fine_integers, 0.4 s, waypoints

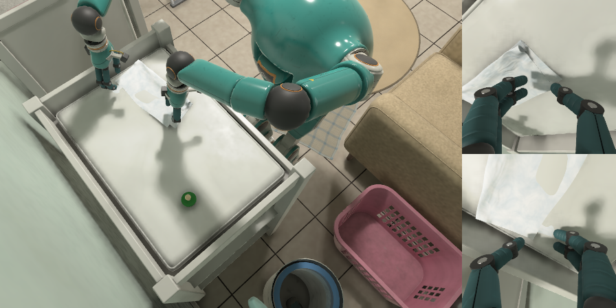R 546 -323 948, 3 0 -100, 79 61 2, 46, tips 0 -32 145, 12 31 147, -12 31 147. L 474 -99 948, 15 -20 -97, 49 86 -10, 36, tips 0 27 146, 12 -26 146, -12 -26 147. Camera 686 422 1837, -26 -30 -92, -76 65 0
54577,-32266,94764,13790,27956,185,4584,0,-3195,14545,1152,3102,14664,-1151,3097,14696,47390,-9938,94781,7354,28437,-2315,3634,0,2733,14566,1151,-2612,14640,-1151,-2610,14656

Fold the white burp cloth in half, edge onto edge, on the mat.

54417,-32092,92126,13640,27662,-141,4601,0,-3206,14541,1151,3113,14657,-1152,3108,14690,47412,-9942,92337,7360,28443,-2316,3627,0,2745,14563,1151,-2623,14634,-1152,-2621,14650
